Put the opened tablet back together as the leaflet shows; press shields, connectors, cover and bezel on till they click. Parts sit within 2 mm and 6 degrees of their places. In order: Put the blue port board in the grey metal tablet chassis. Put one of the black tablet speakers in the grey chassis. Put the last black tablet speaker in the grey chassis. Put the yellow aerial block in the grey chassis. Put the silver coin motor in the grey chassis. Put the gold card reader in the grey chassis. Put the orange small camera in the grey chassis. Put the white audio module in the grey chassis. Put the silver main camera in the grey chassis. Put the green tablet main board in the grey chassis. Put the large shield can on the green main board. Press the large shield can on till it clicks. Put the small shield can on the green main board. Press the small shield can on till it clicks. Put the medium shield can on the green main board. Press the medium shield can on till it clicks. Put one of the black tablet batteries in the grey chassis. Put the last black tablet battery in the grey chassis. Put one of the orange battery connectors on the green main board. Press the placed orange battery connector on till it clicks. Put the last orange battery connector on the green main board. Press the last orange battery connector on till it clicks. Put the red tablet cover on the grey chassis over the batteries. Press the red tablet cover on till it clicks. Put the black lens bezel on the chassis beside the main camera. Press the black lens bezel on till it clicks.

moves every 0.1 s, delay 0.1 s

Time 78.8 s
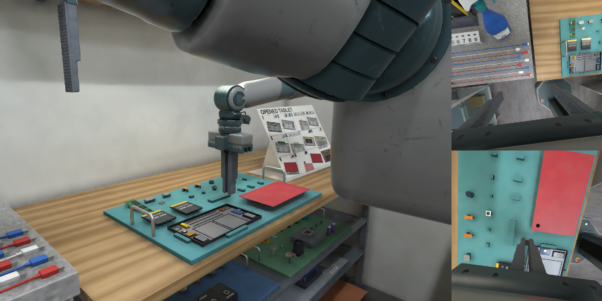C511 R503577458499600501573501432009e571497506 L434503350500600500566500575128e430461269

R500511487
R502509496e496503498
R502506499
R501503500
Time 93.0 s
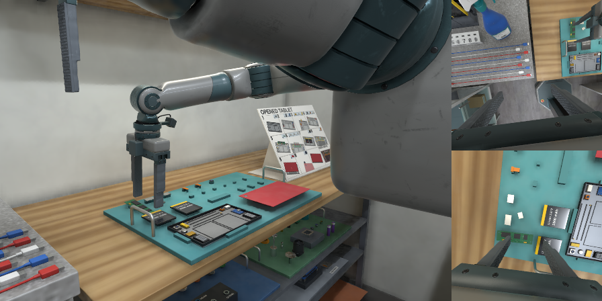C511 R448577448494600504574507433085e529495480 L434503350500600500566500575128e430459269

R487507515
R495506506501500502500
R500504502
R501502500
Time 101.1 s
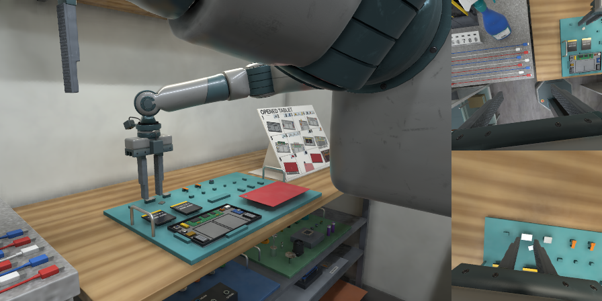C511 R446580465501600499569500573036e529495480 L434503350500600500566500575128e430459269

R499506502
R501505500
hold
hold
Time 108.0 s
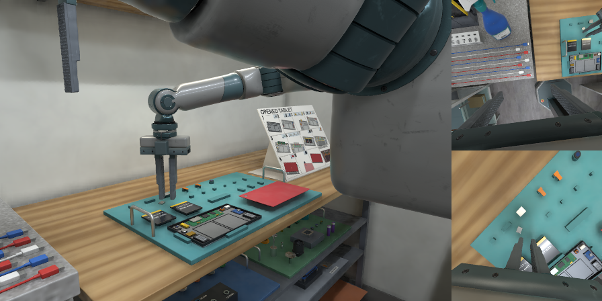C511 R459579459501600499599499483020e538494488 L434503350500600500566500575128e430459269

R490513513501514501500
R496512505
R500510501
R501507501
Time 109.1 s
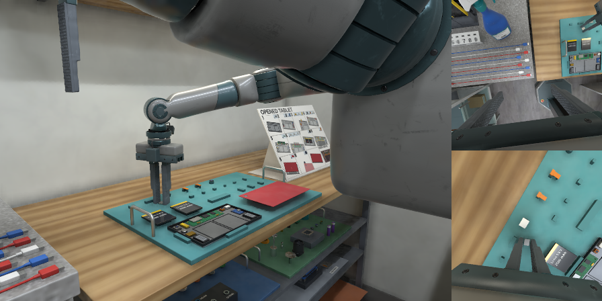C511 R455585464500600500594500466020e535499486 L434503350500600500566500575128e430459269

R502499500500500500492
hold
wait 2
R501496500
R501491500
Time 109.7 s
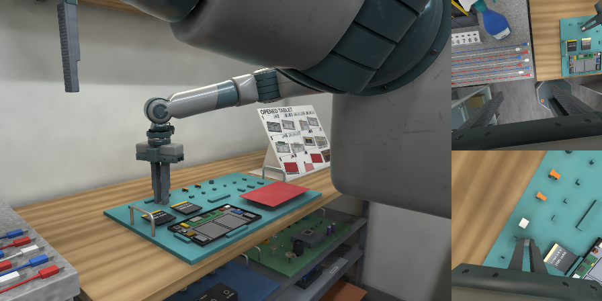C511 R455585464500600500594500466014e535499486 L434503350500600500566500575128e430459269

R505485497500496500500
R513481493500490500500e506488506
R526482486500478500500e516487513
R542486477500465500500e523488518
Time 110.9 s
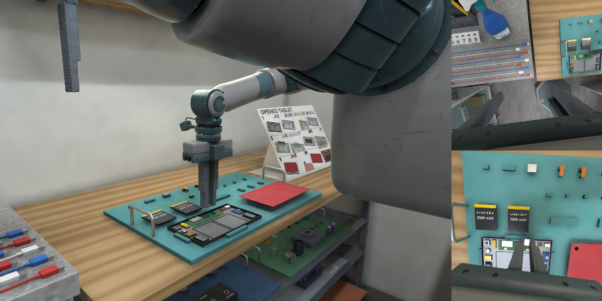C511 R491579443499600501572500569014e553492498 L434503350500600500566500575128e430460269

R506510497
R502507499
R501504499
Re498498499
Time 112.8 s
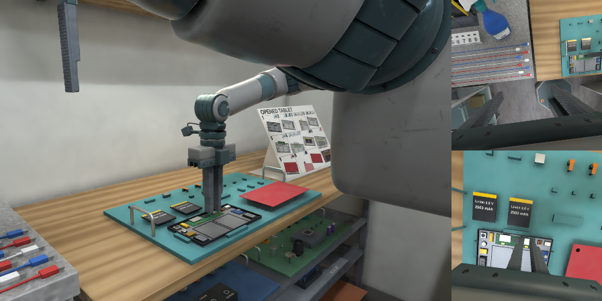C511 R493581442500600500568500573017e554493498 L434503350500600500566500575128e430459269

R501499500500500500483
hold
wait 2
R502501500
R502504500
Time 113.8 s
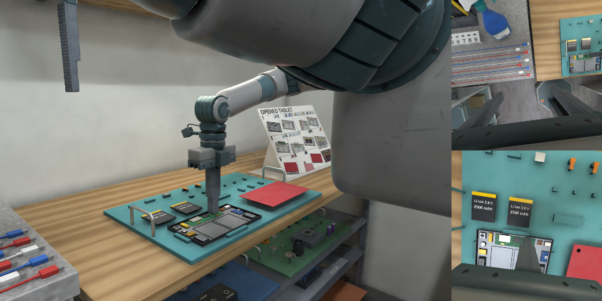C511 R493582442500600500568500573000e553494498 L434503350500600500566500575128e430459269

hold
R501509500500500500500
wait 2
R501500500
R500491502
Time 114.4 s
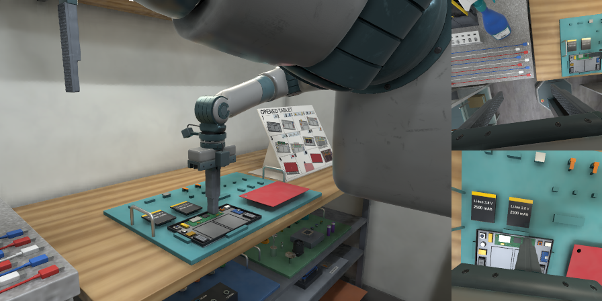C511 R493583442500600500568500573000e553494498 L434503350500600500566500575128e430459269

R493487509
R482484518500500501528
R468487531
R455490543
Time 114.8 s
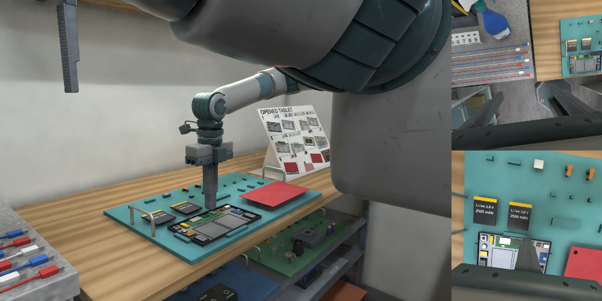C511 R489579446500600500568500573027e553491498 L434503350500600500566500575128e430459269

R447494550500500500500e482498490
R444498553e478500487
R443501554e473504483
R446505552e470508480
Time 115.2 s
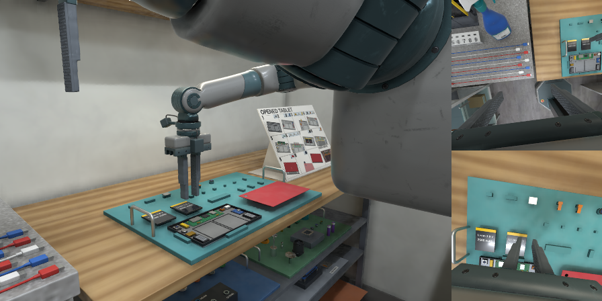C511 R474577460501600499568500573028e549491496 L434503350500600500566500575128e430459269

R457507542
R471508529
R485508516
R494507507
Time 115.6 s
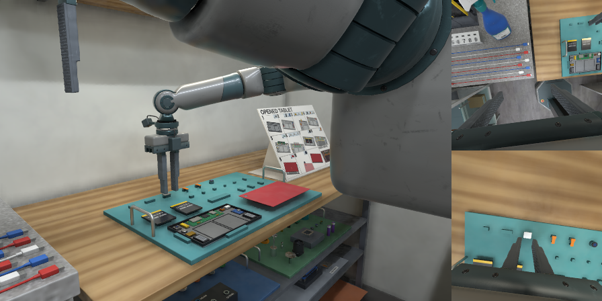C511 R458580475501600499568500573028e540494490 L434503350500600500566500575128e430459269

R499506502
R500504500
hold
hold
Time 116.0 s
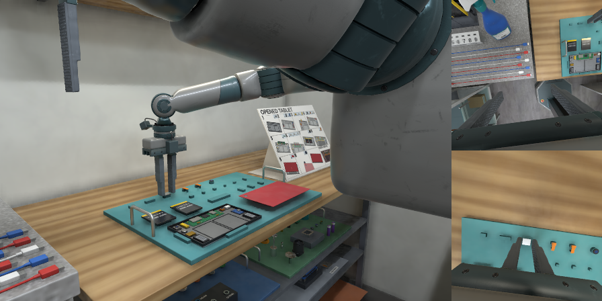C511 R456582477500600500568500573028e539495489 L434503350500600500566500575128e430459269

hold
hold
R502499500
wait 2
R501499500500500500492
hold
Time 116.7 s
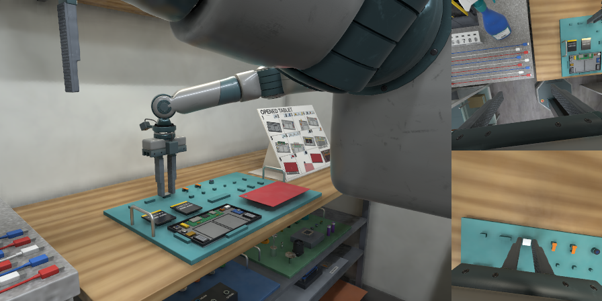C511 R456582477500600500568500573028e539495489 L434503350500600500566500575128e430459269

hold
hold
R502498500
R502496500
R506492495
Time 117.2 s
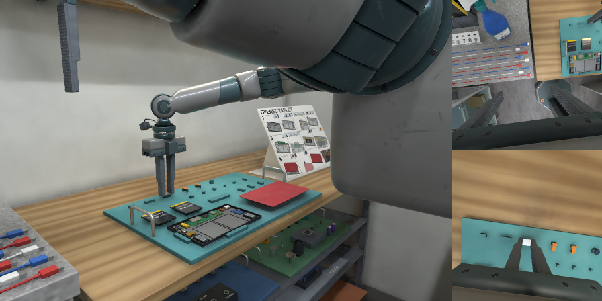C511 R456582477500600500568500573022e538495489 L434503350500600500566500575128e430459269

R513488486
R524486472
R537487457e517487513
R546490447
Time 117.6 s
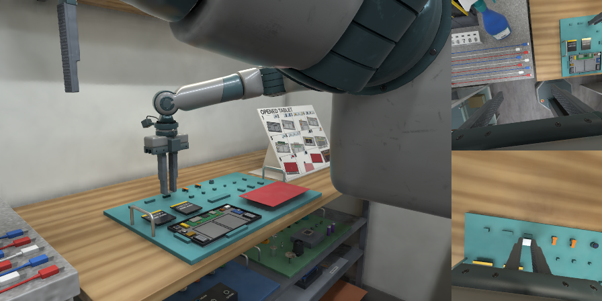C511 R461579471500600500568500573022e543492492 L434503350500600500566500575128e430459269

R551494441
R552499439
R553503438
R547506445e501505500
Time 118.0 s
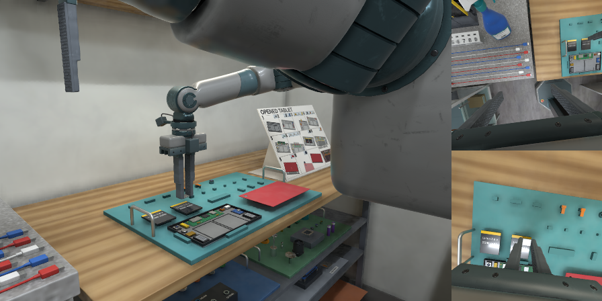C511 R475577454499600501568500573022e547490495 L434503350500600500566500575128e430460269

R536508458
R523509475
R512510487
R505508495
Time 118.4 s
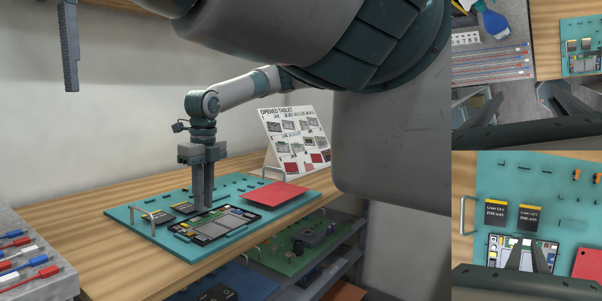C511 R488579439499600501568500573022e548492495 L434503350500600500566500575128e430459269

R502507498
hold
R502502500
hold
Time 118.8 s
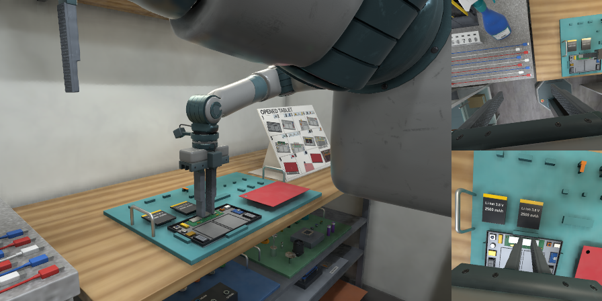C511 R489582437500600500568500573022e548494495 L434503350500600500566500575128e430459269

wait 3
R501499500
hold
hold
R501499500500500501503
hold
R501498500
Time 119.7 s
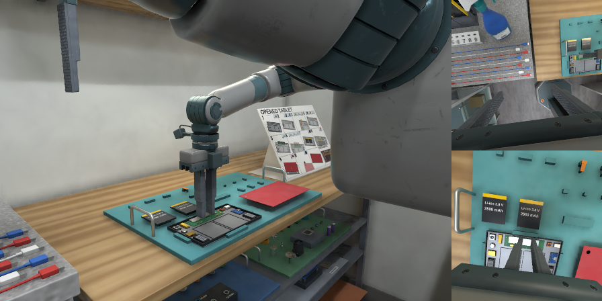C511 R489582437500600500568500573025e548494495 L434503350500600500566500575128e430459269

R501496500
hold
R501496500
R502498500
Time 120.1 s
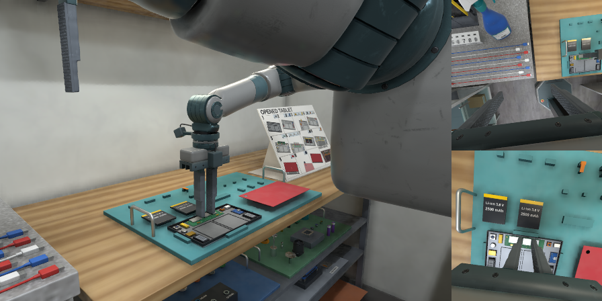C511 R489582437499600500568501573025e548494495 L434503350500600500566500575128e430459269

R502499500500499500475
hold
hold
R501499500
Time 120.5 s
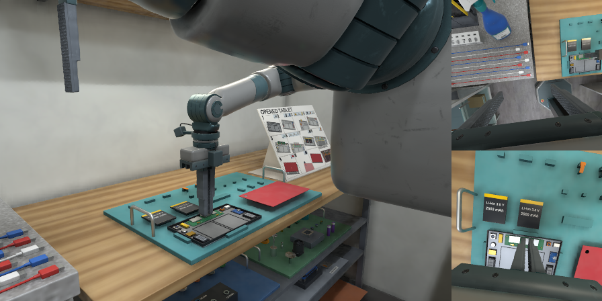C511 R489581437499600500567500574000e548493495 L434503350500600500566500575128e430459269

R501501500
R501503500
R501507500
R501509500
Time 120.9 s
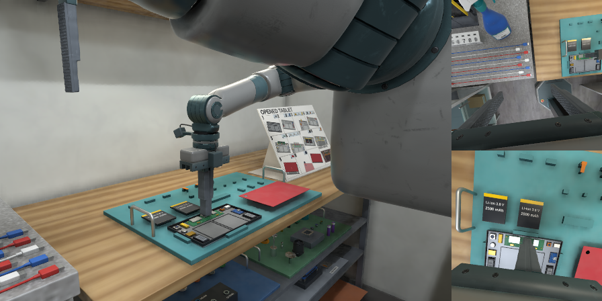C511 R489582437500600500567500574000e548494495 L434503350500600500566500575128e430459269

R501510500
hold
hold
hold
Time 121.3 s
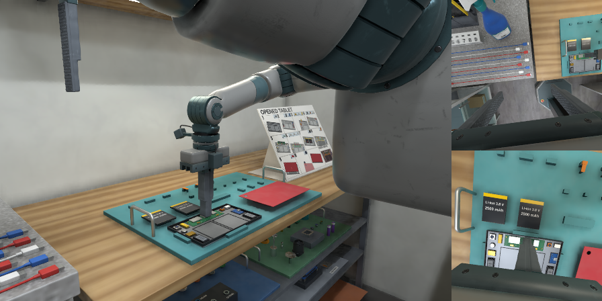C511 R489583437499600500567500574000e548494495 L434503350500600500566500575128e430459269

R501500500
R500491501
R494487506
R486485513500501500540
R475490523500501500540
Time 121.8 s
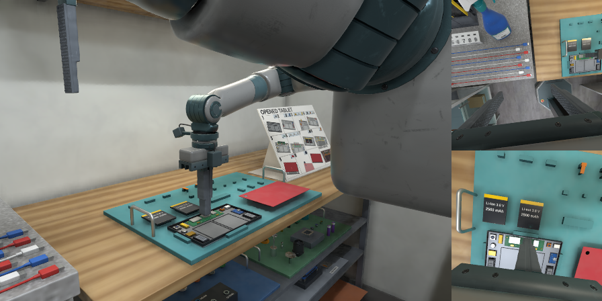C511 R487580438500600500567500574000e548492495 L434503350500600500566500575128e430459269

R466496531500501500540
R468501529500500500524e492499495
R476505521
R488506511
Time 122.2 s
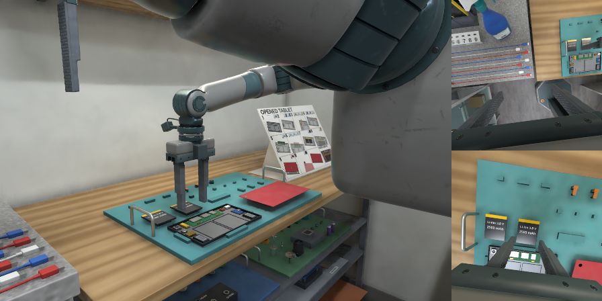C511 R477579447501600500568500573065e545492494 L434503350500600500566500575128e430459269

R496506505
R500505502
R501505501
hold
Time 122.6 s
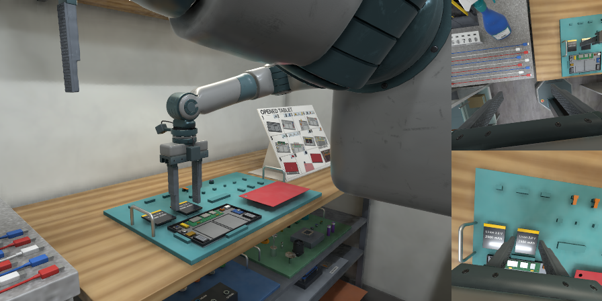C511 R475581449500600500568500573065e545493493 L434503350500600500566500575128e430459269

hold
hold
hold
hold
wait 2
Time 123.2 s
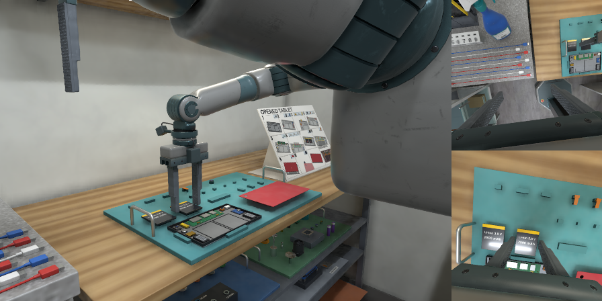C511 R475582450500600500568500573065e545493493 L434503350500600500566500575128e430459269

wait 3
R501499500500500501490
hold
hold
R501499500500500500500
R501497500
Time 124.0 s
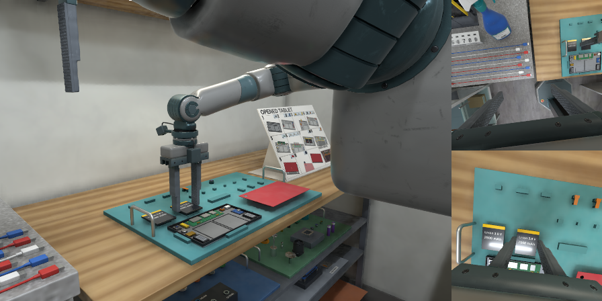C511 R474582450499600500568500573058e545494493 L434503350500600500566500575128e430459269

R501494500
R507491497
R517489491
R531490482
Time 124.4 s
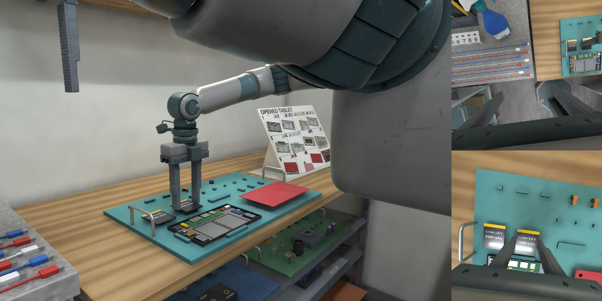C511 R475581449500600500568500573058e545493493 L434503350500600500566500575128e430459269

R546491473
R558495466e518497511
R564499463e516500509
R557504467e511503506
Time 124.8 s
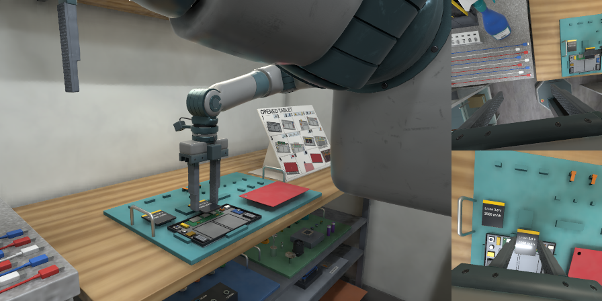C511 R491578440499600500568500573058e550491497 L434503350500600500566500575128e430459269

R543507475e507509503
R527509485e503508501
R514509492e501507500
R507508497e500507499
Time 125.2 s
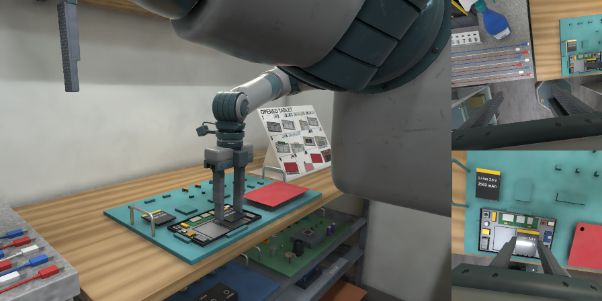C511 R505581432499600500568500573058e553493498 L434503350500600500566500575128e430459269

R503506499
R501504500
hold
hold
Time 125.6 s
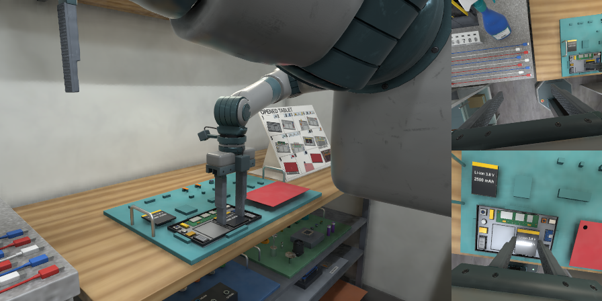C511 R505583432500600500568500573058e554495498 L434503350500600500566500575128e430459269

hold
hold
hold
hold
R501500500
hold
R501500499
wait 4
R501500499
hold
hold
R501499499500500500503
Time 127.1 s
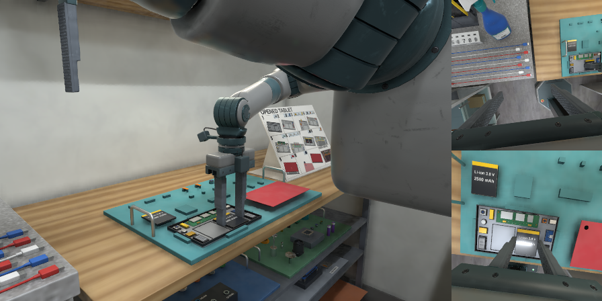C511 R505583431500600500568500573058e553495498 L434503350500600500566500575128e430459269

hold
hold
hold
hold
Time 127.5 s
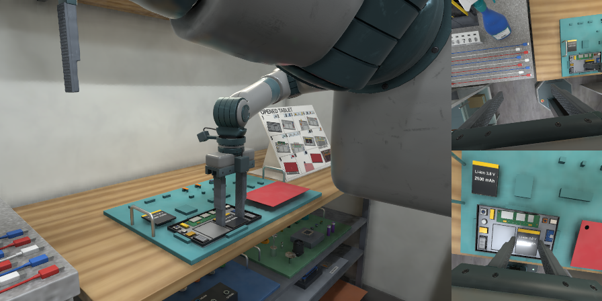C511 R505583431500600500568500573061e553495498 L434503350500600500566500575128e430459269

hold
hold
R501500501
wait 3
R502495500
R500491500
R491487501
R478487501500500500504
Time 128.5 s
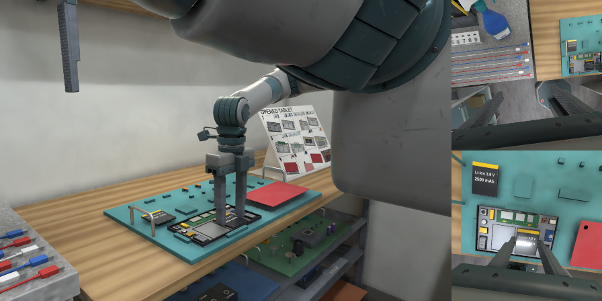C511 R505582431500600500568500573061e553494498 L434503350500600500566500575128e430459269

R459488501
R444490502
R435493502
R432496503
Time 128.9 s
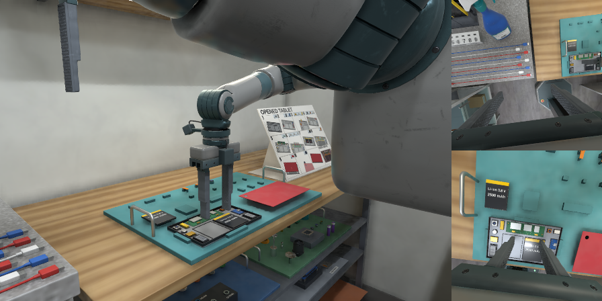C511 R490578432500600500568500573065e543492492 L434503350500600500566500575128e430459269

R431500503
R434503503
R447505502e471505474
R464507501
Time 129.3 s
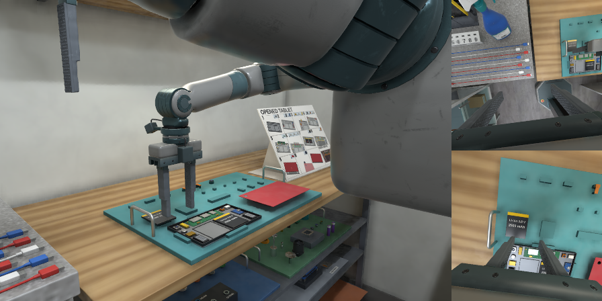C511 R469578433501600500568499573065e534493485 L434503350500600500566500575128e430459269

R481508501 L502499500
R493508501
R499506501
R501504501
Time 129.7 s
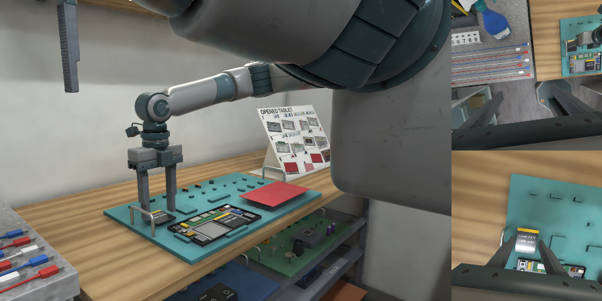C511 R459581433501600500568500573065e528494480 L434503350500600500566500575128e430459269

R501502500
hold
hold
hold
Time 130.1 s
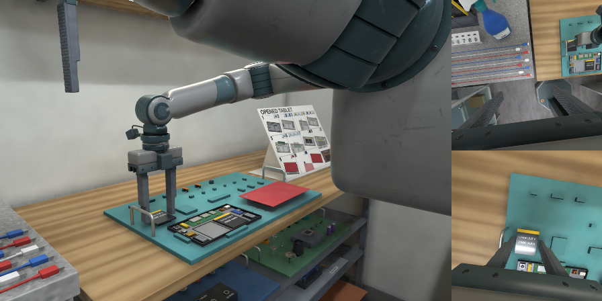C511 R459582433500600500568500573065e528495479 L434503350500600500566500575128e430459269

hold
hold
hold
R501499500500500501490
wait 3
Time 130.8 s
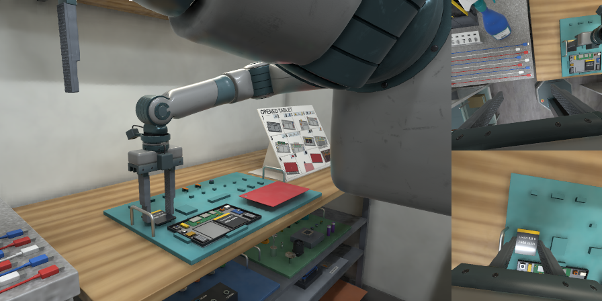C511 R459582433499600500568500573058e528495480 L434503350500600500566500575128e430459269

R501497500
R502494500
R507490498
R518488494
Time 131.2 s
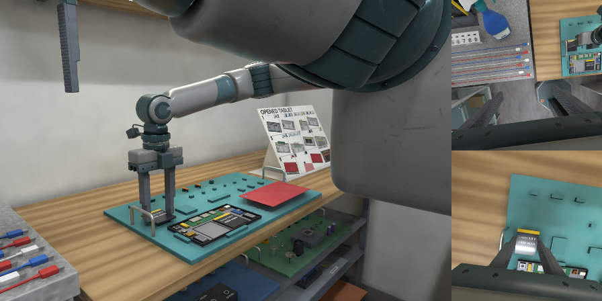C511 R460581433499600500568500573058e529494480 L434503350500600500566500575128e430459269

R535489487
R553491480e517494516
R566496475e520495518
R572500472
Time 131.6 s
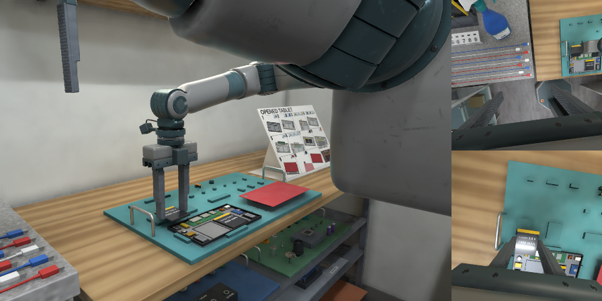C511 R471578428499600500568501573058e532493484 L434503350500600500566500575128e430459269

R565504474
R550506481
R531508488
R516508494
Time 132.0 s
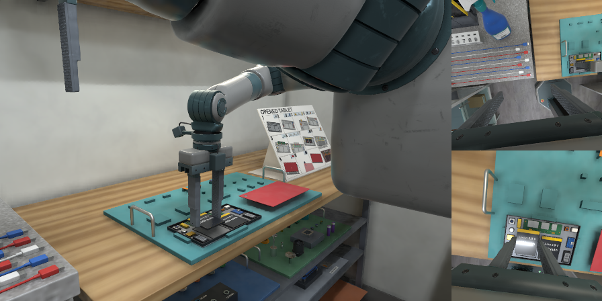C511 R491580420498600501568501573058e538493489 L434503350500600500566500575128e430459269

R507508498
R503506499499500499500
R501504500
hold
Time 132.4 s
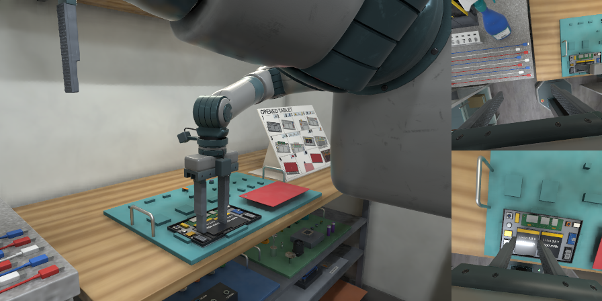C511 R494582419499600500568501573058e539495489 L434503350500600500566500575128e430459269

hold
hold
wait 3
R502499500500500500503
hold
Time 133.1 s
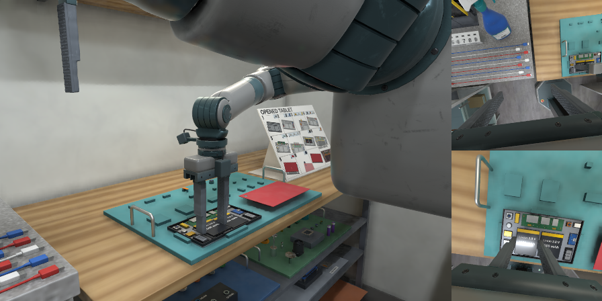C511 R494583419500600499568501573058e539496489 L434503350500600500566500575128e430459269

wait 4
R501496500
R500493502
R497490511
R493488524500500500460
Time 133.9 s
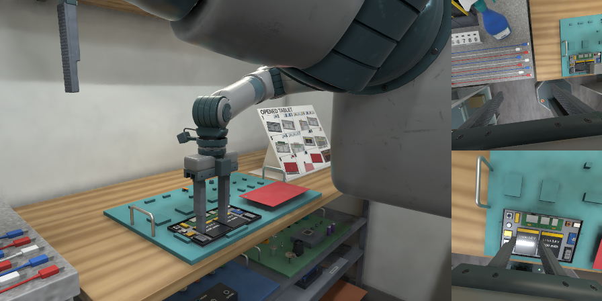C511 R494582419500600499568500573061e539495489 L434503350500600500566500575128e430459269

R486488543500501500460
R480489559500501500469
R476492569
R475494573e524491515
